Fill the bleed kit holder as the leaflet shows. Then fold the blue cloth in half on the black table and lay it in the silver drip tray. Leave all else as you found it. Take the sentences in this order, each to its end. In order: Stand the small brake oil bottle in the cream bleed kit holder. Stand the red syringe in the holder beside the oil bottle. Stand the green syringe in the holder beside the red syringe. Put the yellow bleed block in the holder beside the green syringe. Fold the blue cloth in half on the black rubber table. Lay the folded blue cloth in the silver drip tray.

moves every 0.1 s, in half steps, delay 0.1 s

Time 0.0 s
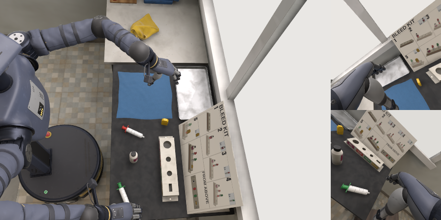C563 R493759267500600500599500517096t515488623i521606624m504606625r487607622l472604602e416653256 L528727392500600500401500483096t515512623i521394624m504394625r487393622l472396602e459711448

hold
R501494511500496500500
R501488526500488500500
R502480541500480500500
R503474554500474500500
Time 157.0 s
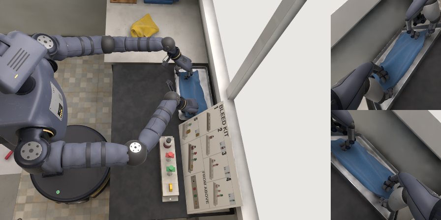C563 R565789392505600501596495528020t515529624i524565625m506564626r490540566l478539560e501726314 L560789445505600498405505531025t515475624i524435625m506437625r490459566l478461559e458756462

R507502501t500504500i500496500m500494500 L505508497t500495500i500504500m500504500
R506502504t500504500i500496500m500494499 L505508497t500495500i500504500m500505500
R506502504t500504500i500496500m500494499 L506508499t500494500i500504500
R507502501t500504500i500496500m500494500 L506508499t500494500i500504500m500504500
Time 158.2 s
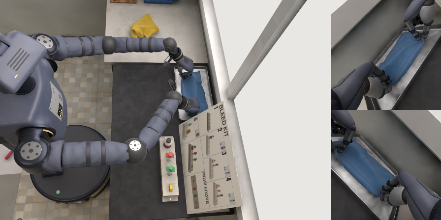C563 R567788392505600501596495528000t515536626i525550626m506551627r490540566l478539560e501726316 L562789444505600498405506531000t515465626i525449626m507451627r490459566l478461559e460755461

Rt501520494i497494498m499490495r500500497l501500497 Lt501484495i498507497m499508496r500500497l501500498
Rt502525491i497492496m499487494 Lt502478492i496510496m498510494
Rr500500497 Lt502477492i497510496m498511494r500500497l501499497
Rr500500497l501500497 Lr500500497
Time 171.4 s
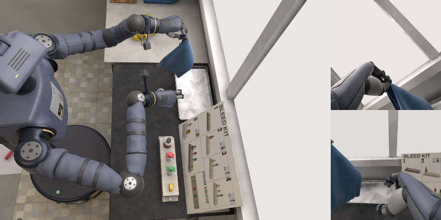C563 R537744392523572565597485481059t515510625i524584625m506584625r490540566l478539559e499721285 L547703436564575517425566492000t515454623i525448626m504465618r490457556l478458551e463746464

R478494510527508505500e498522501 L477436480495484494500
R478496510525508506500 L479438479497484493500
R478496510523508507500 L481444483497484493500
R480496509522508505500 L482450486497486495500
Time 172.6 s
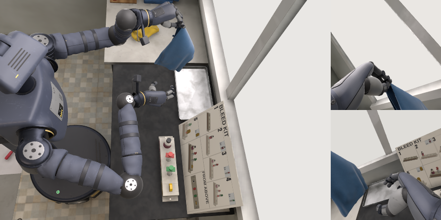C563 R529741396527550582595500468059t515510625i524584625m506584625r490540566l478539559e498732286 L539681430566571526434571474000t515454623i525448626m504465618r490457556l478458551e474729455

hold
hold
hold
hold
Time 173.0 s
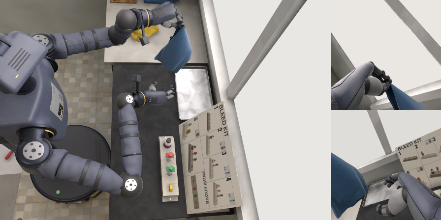C563 R529741396527551582595500469059t515510625i524584625m506584625r490540566l478539559e498732286 L539681430566571526434571474000t515454623i525448626m504465618r490457556l478458551e474729455

hold
hold
hold
hold
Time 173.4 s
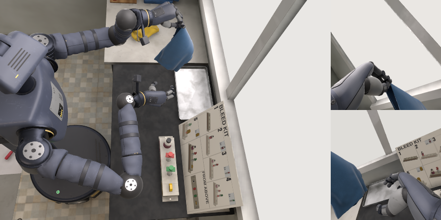C563 R529741396527551582595500469059t515510625i524584625m506584625r490540566l478539559e498732286 L539681430566571526434571474000t515454623i525448626m504465618r490457556l478458551e474729455

hold
hold
hold
hold
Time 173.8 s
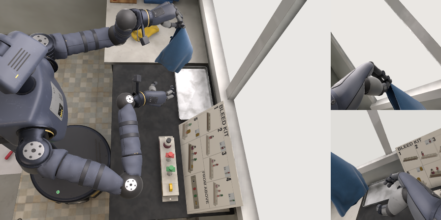C563 R529741396527551582595500469059t515510625i524584625m506584625r490540566l478539559e498732286 L539681430566571526434571474000t515454623i525448626m504465618r490457556l478458551e474729455

hold
hold
hold
hold
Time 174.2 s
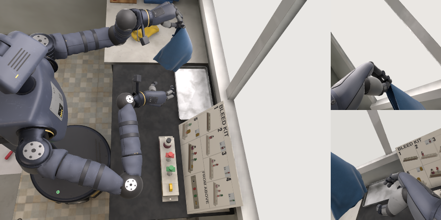C563 R529741396527551582595500469059t515510625i524584625m506584625r490540566l478539559e498732286 L539681430566571526434571474000t515454623i525448626m504465618r490457556l478458551e474729455

hold
hold
hold
hold
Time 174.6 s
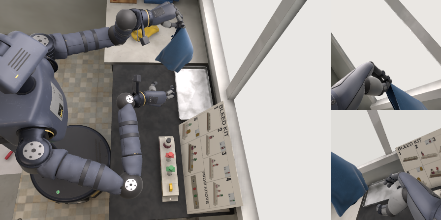C563 R529741396527551582595500469059t515510625i524584625m506584625r490540566l478539559e498732286 L539681430566571526434571474000t515454623i525448626m504465618r490457556l478458551e474729455

hold
hold
hold
hold
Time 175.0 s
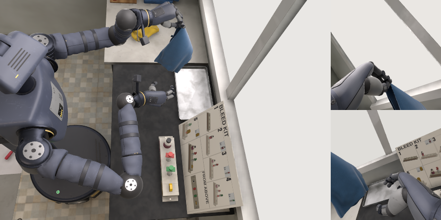C563 R529741396527551582595500469059t515510625i524584625m506584625r490540566l478539559e498732286 L539681430566571526434571474000t515454623i525448626m504465618r490457556l478458551e474729455

hold
hold
hold
hold
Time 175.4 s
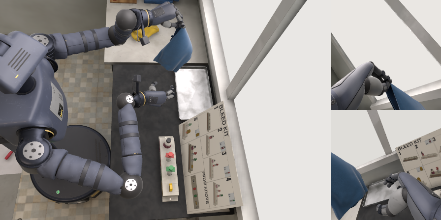C563 R529741396527551582595500469059t515510625i524584625m506584625r490540566l478539559e498732286 L539681430566571526434571474000t515454623i525448626m504465618r490457556l478458551e474729455

hold
hold
hold
hold
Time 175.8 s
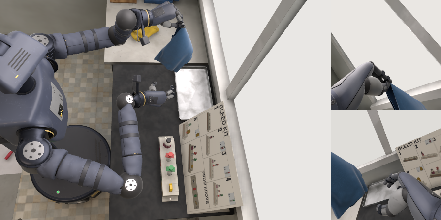C563 R529741396527551582595500469059t515510625i524584625m506584625r490540566l478539559e498732286 L539681430566571526434571474000t515454623i525448626m504465618r490457556l478458551e474729455

hold
hold
hold
hold
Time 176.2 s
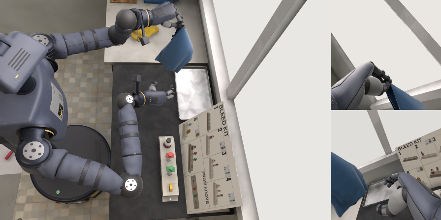C563 R529741396527551582595500469059t515510625i524584625m506584625r490540566l478539559e498732286 L539681430566571526434571474000t515454623i525448626m504465618r490457556l478458551e474729455

hold
hold
hold
hold
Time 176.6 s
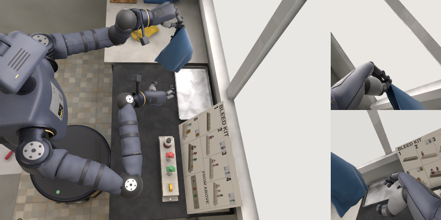C563 R529741396527551582595500469059t515510625i524584625m506584625r490540566l478539559e498732286 L539681430566571526434571474000t515454623i525448626m504465618r490457556l478458551e474729455

hold
hold
hold
hold
hold
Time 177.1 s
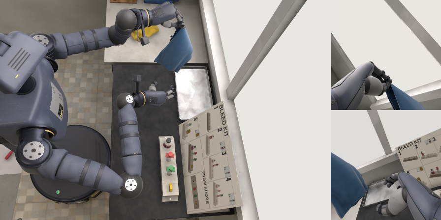C563 R529741396527551582595500469059t515510625i524584625m506584625r490540566l478539559e498732286 L539681430566571526434571474000t515454623i525448626m504465618r490457556l478458551e474729455

hold
hold
hold
hold
hold
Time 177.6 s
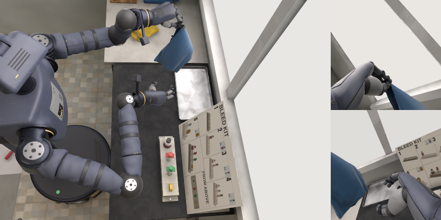C563 R529741396527551582595500469059t515510625i524584625m506584625r490540566l478539559e498732286 L539681430566571526434571474000t515454623i525448626m504465618r490457556l478458551e474729455

hold
hold
hold
hold
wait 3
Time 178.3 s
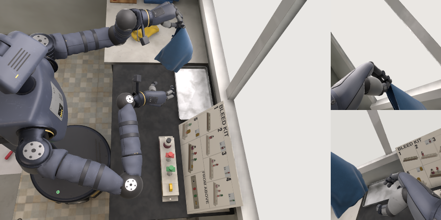C563 R529741396527551582595500469059t515510625i524584625m506584625r490540566l478539559e498732286 L539681430566571526434571474000t515454623i525448626m504465618r490457556l478458551e474729455

hold
hold
hold
hold
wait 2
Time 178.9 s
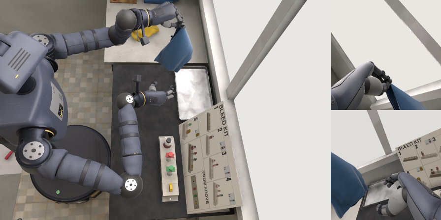C563 R529741396527551582595500469059t515510625i524584625m506584625r490540566l478539559e498732286 L539681430566571526434571474000t515454623i525448626m504465618r490457556l478458551e474729455

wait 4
L503498501506502504500
L506498499512506507500
L509496500517508508500
L509496500520510510500
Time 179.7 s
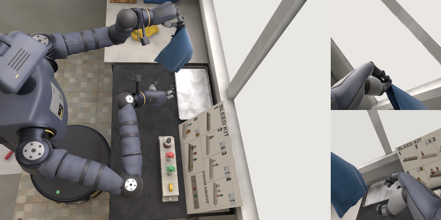C563 R529741396527551582595500469059t515510625i524584625m506584625r490540566l478539559e498732286 L540681430564571528431570481000t515454623i525448626m504465618r490457556l478458551e473728455

L509496500521512512500m501496503
L511496499520512510500e496480511
L512496501520512510500e493482514
L510496502520512510500
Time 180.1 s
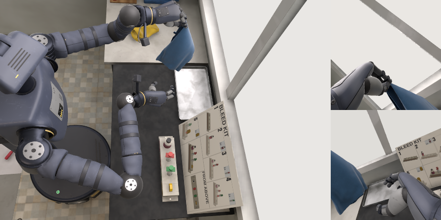C563 R529741396527551582595500469059t515510625i524584625m506584625r490540566l478539559e498732286 L542680430561571534425566496000t515453623i525448626m505465618r490457556l478458551e473725457

L509496500520512510500
L511498499521510512500
R500500500 L511496499521510512500
L509496500520512510500
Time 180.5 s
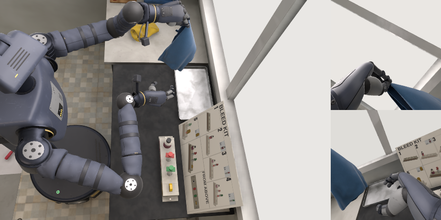C563 R529741396527551582595500469059t515510625i524584625m506584625r490540566l478539559e498732286 L545679430558570542420558515000t515453623i525448626m505465618r490457556l478458551e472720459

L510496502520512510500
L510496502521512512500
L509496500521512512500
L511496499520512510500
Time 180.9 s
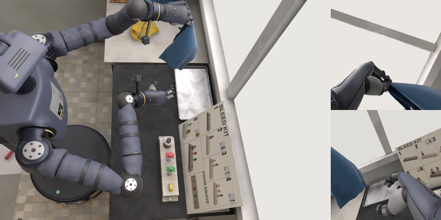C563 R529741396527551582595500469059t515510625i524584625m506584625r490540566l478539559e498732286 L547678431556568548417547531000t515453622i525448626m505465619r490457556l478458551e472716459

L511496499522510509500
L509498500522510509500
L509496500520512510500
L510496502521512512500
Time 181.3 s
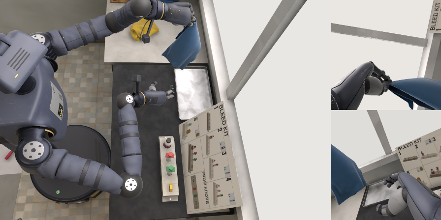C563 R529741396527551582595500469059t515510625i524584625m506584625r490540566l478539559e498732286 L549678431555564554417536543000t515452622i525449626m505465619r490457556l478458551e472713459

L509498500521512512500
L509498500520512510500
L511498499520510510500
L511496499520510510500
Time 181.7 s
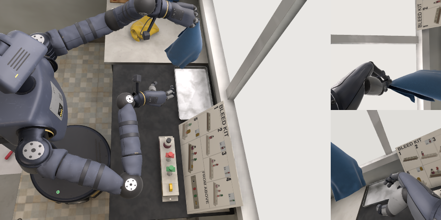C563 R529741396527551582595500469059t515510625i524584625m506584625r490540566l478539559e498732286 L552677432555559559419518556000t515452622i525449626m505464619r490457556l478458551e472708458

L509496500519510511500
L507498501518510509500
L504498500514508507500
L503498501509504505500
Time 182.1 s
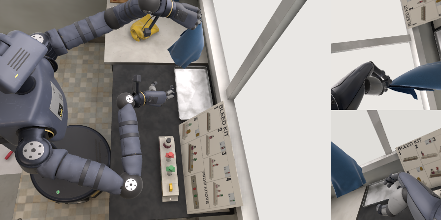C563 R529741396527551582595500469059t515510625i524584625m506584625r490540566l478539559e498732286 L554676432555555563422505563000t515452622i525448626m505464619r490457556l478458551e472705457

L503498501504502503500
hold
hold
L499500498502500499500
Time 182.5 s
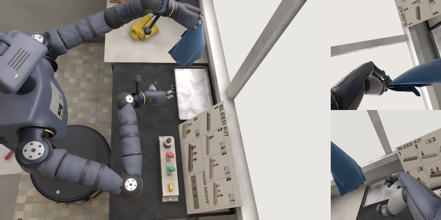C563 R529741396527551582595500469059t515510625i524584625m506584625r490540566l478539559e498732286 L554676432555554564424501565000t515452622i525448626m505464619r490457556l478458551e472704457

hold
L500500500
hold
hold
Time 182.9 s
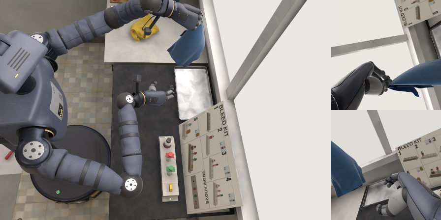C563 R529741396527551582595500469059t515510625i524584625m506584625r490540566l478539559e498732286 L554676432555553565424500565000t515452622i525448626m505464619r490457556l478458551e472704457

hold
hold
hold
hold
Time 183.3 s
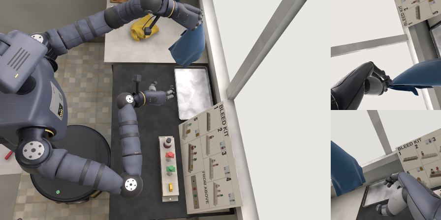C563 R529741396527551582595500469059t515510625i524584625m506584625r490540566l478539559e498732286 L554676432555553565424501565000t515452622i525448626m505464619r490457556l478458551e472704457

hold
hold
hold
hold
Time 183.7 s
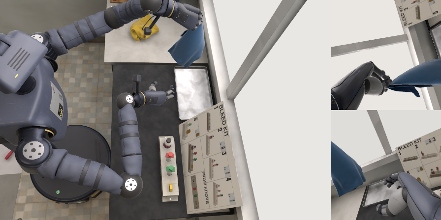C563 R529741396527551582595500469059t515510625i524584625m506584625r490540566l478539559e498732286 L554676432555553565424501565000t515452622i525448626m505464619r490457556l478458551e472704457

hold
hold
hold
hold
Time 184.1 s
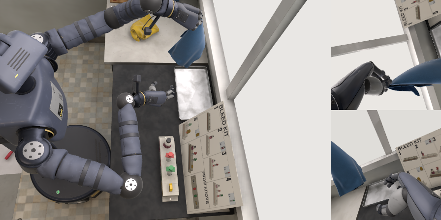C563 R529741396527551582595500469059t515510625i524584625m506584625r490540566l478539559e498732286 L554676432555553565424501565000t515452622i525448626m505464619r490457556l478458551e472704457

hold
hold
hold
hold
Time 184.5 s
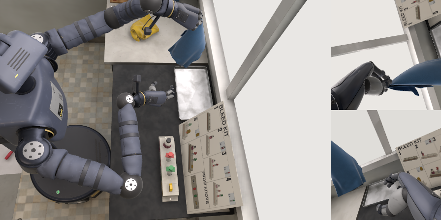C563 R529741396527551582595500469059t515510625i524584625m506584625r490540566l478539559e498732286 L554676432555553565424501565000t515452622i525448626m505464619r490457556l478458551e472704457

hold
hold
hold
hold
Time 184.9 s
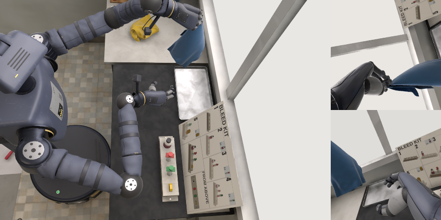C563 R529741396527551582595500469059t515510625i524584625m506584625r490540566l478539559e498732286 L554676432555553565424501565000t515452622i525448626m505464619r490457556l478458551e472704457

hold
hold
hold
hold
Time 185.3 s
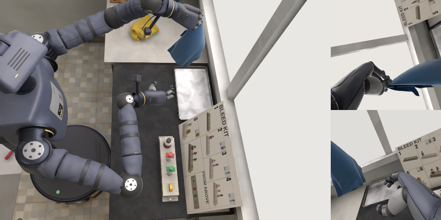C563 R529741396527551582595500469059t515510625i524584625m506584625r490540566l478539559e498732286 L554676432555553565424501565000t515452622i525448626m505464619r490457556l478458551e472704457

hold
hold
hold
hold
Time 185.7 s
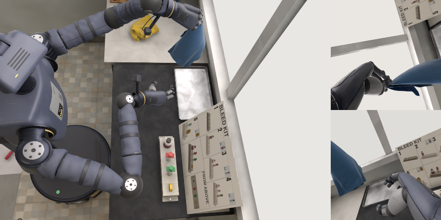C563 R529741396527551582595500469059t515510625i524584625m506584625r490540566l478539559e498732286 L554676432555553565424501565000t515452622i525448626m505464619r490457556l478458551e472704457

hold
hold
hold
hold
hold
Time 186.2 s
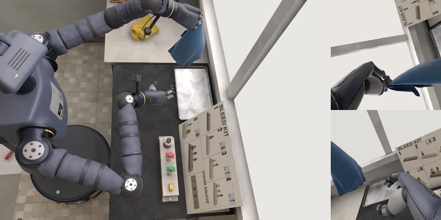C563 R529741396527551582595500469059t515510625i524584625m506584625r490540566l478539559e498732286 L554676432555553565424501565000t515452622i525448626m505464619r490457556l478458551e472704457

hold
hold
hold
hold
hold
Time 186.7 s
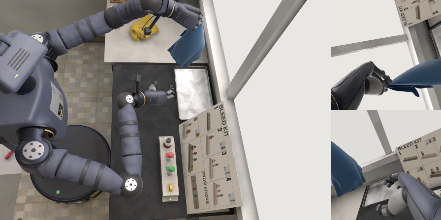C563 R529741396527551582595500469059t515510625i524584625m506584625r490540566l478539559e498732286 L554676432555553565424501565000t515452622i525448626m505464619r490457556l478458551e472704457

hold
hold
hold
hold
R500498500502502499500 L500500500496494497500
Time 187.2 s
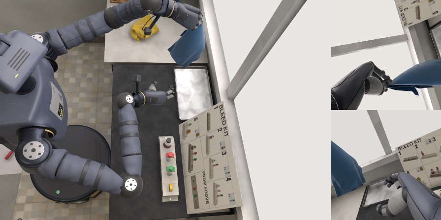C563 R529741396527551582595500469059t515510625i524584625m506584625r490540566l478539559e498732286 L554676432555553565424501565000t515452622i525448626m505464619r490457556l478458551e472704457

R501496502 L501500497492486493500
R500496504502502499500 L502502495490482489500
R502496504500504500500 L505502496490478487500
R501496502500504500500 L505502496490476487500
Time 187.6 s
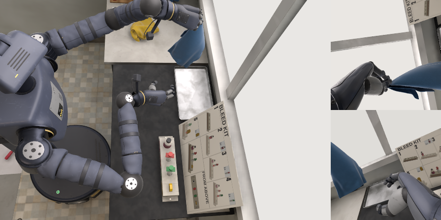C563 R529740397529550582594500466059t515510625i524584625m506584625r490540566l478539559e499732288 L555676431550554568416511553000t515452622i525448626m505464619r490457556l478458551e474705455

R501494502502504499500 L503502496490476487500
R502494504502504499500 L505502496489476485500
R502494504502504499500 L505502496489476485500
R500494504502506499500 L503502496488476488500
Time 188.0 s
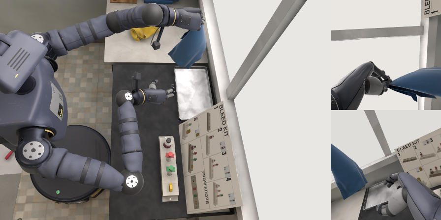C563 R529739397532549581593500464059t515510625i524584625m506584625r490540566l478539559e499732289 L555677431544555571410522538000t515452622i525448626m505464619r490457556l478458551e475706452

R501494506502506499500 L503500496488478488500
R503492505502506499500 L505500496489478485500
R502492504 L505500497489476485500
R500492504502504499500 L505500497490476487500
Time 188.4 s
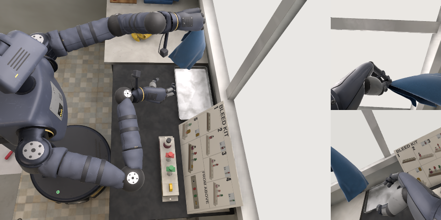C563 R530737398535547581592500460059t515510625i524584625m506584625r490540566l478539559e500732292 L556677430536558573408536517000t515452622i525448626m505464619r490457556l478458551e477706447

R502494504502506499500e503492516 L505500496490476487500
R502494504502506499500 L503502496490476487500
R500494504502504499500 L503502496490476487500
R502494504500504500500 L503500496489476485500
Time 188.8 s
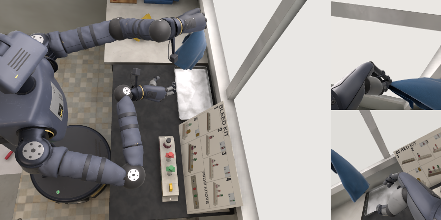C563 R530736399539546580590500456059t515510625i524584625m506584625r490540566l478539559e500731295 L557678430528562574411545496000t515452622i525448626m505464619r490457556l478458551e479706441

R502494504500504500500 L503500496489476485500e506490475
R502494504502504499500 L505500497490476487500
R500496504502504499500 L504500498490476487500
R500496504502504499500 L503502496489478485500
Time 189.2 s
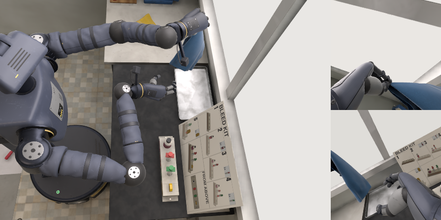C563 R531735400541545579589500454059t515510625i524584625m506584625r490540566l478539559e501730297 L558678429521566572418553476000t515452622i525448626m505464619r490457556l478458551e480704435

R502496504 L504502498487478486500
R501496502500502500500 L505502497488476488500
R501496502500504500500 L505500496490476487500
R501496502 L503500496490476487500
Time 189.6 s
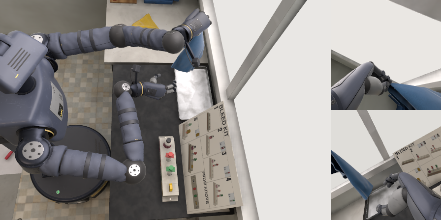C563 R531734401543545578588500452059t515510625i524584625m506584625r490540566l478539559e501730298 L558679428516570569428556459000t515452622i525448626m505464619r490457556l478458551e481702429

R499496503502502499500 L504500498490478487500e497478470
R499496503502502499500 L504500498490480487500e493472477
L502500499490482489500
R501498502500502500500 L500500500494486492500e497480479
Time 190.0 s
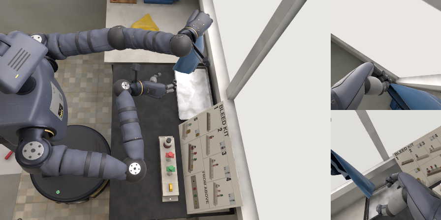C563 R531733401545544578587500450059t515510625i524584625m506584625r490540566l478539559e501730300 L559679428511575566442559444000t515452622i525449626m505464619r490457556l478458551e481697422

L501500497496492495500
R500498500 L500500500496496497500
L500500500499498498500e497490499
hold
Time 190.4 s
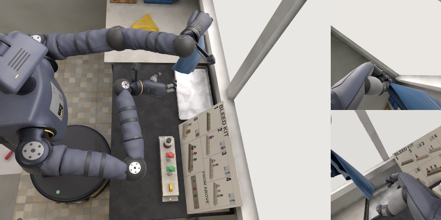C563 R532733401545544578586500450059t515510625i524584625m506584625r490540566l478539559e501730301 L559679428510576564447559438000t515452622i525449626m505464619r490457556l478458551e480694419

hold
hold
hold
hold
